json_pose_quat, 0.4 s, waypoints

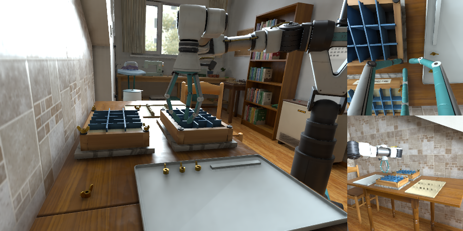R 585 -446 114, -1 0 -100, 98 21 -1, 26, tips 0 -20 200, 17 10 199, -17 10 200. Base. Camera 1143 -177 288, -85 -47 -26, -49 87 5
{"arm": {"position": [0.585, -0.446, 0.114], "rotation": [0.003, -0.627, -0.779, 0.002], "gripper": 0.026, "thumb": [0.000, -0.020, 0.200], "index": [0.017, 0.010, 0.199], "middle": [-0.017, 0.010, 0.200]}, "base": [0.000, 0.000, 0.000]}

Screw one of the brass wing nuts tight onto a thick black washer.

{"arm": {"position": [0.673, -0.353, 0.084], "rotation": [-0.002, -0.634, -0.773, -0.001]}}
